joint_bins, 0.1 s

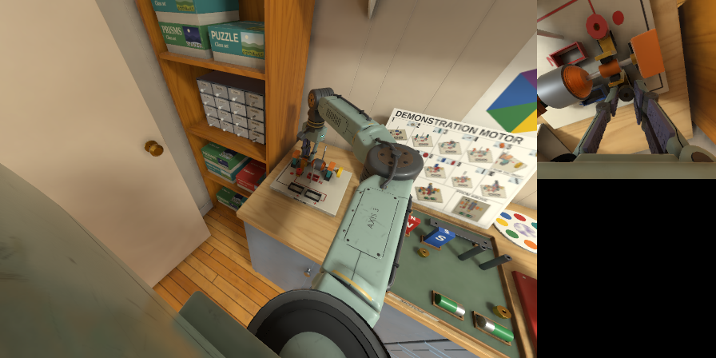R joints 11 99 -96 59 101 -90 69, 851 214 61, 0 1 -100, 37 93 1, 24. Torso joints 609. Base. Camera 225 42 560, 59 36 -72, 52 -85 0

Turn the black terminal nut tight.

127 131 122 129 131 131 167 37 129 128 128 128
